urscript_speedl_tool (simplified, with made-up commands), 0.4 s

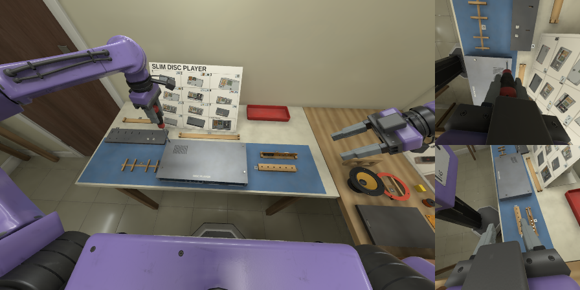R 344 332 227, -70 71 5, 7 0 100, 55. L -226 385 395, 1 100 0, 19 0 98, 30. Base. Head 2 55. Camera 589, 0 82 57, 100 0 0

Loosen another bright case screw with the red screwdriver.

right: speedl(in_tool([0.000, 0.000, 0.000, 0.00, 0.00, 0.00]), a=5)
right: rq_move(106)
left: speedl(in_tool([-0.008, 0.007, -0.001, 0.00, 0.00, 2.17]), a=5)
left: rq_move(255)
set_base([0.000, 0.000, 0.000])
set_head([0.00, 0.00])
